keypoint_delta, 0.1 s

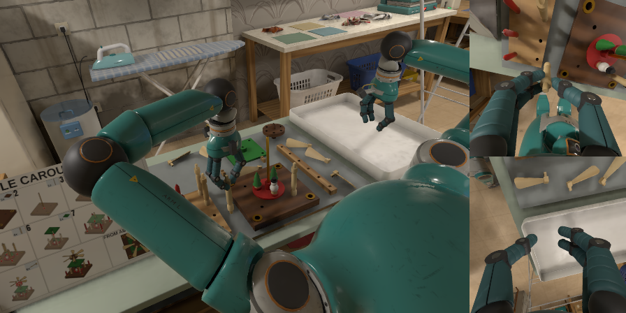R 386 469 846, -1 99 15, -32 -14 94, 32, tips 0 -25 145, 12 24 146, -12 24 147. L -56 493 634, -1 100 1, 81 0 59, 8, tips 0 13 145, 12 -12 146, -12 -12 146. Base. Camera 671, -4 55 83, 100 8 0

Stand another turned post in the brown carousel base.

R501501501500500495498499503t500500500i500500500m500501500 L545493525494500493505500505t500490496i500508497m500507498 B500500500
